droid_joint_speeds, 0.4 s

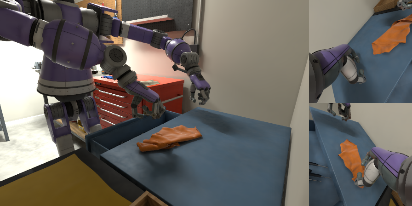R joints 86 26 -103 88 53 -41 43, 510 3 942, 0 -1 -100, 80 60 -1, 15, tips 17 26 106, 17 68 108, 6 43 74, -10 40 66. L joints 80 56 -94 77 86 -32 -3, 545 301 939, 0 0 -100, -91 42 0, 15, tips 17 -26 106, 17 -69 107, 6 -43 74, -10 -40 66. Torso joints 533. Base. Camera 865 -380 1156, -62 73 -28, 76 65 1

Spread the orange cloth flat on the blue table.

[-0.01, -0.43, -0.12, -0.63, 1.28, 0.37, -1.77, 0.84, 0.000, 0.000, 0.000, 0.000, 0.000, 0.000, 0.000, 0.000, 0.000, 0.000, 0.000, 0.000, -0.01, -0.23, -0.05, -0.05, -0.48, 0.02, 0.66, 0.84, 0.000, 0.000, 0.000, 0.000, 0.000, 0.000, 0.000, 0.000, 0.000, 0.000, 0.000, 0.000, -0.002, 0.000, 0.000, 0.000]
